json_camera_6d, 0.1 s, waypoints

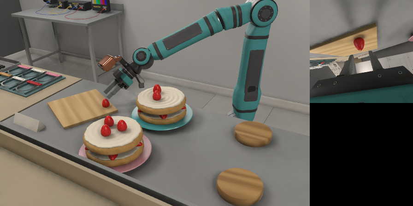R -212 -44 1408, -72 69 5, 36 43 -83, 44. Camera 699, -5 -88 -48
{"arm": {"position": [-0.212, -0.044, 1.408], "rotation": [0.594, 0.578, 0.559, 0.360, 0.430, -0.828], "gripper": 0.044}}

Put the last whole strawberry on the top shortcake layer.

{"arm": {"position": [-0.222, -0.011, 1.421], "rotation": [0.594, 0.578, 0.559, 0.360, 0.430, -0.828], "gripper": 0.044}}
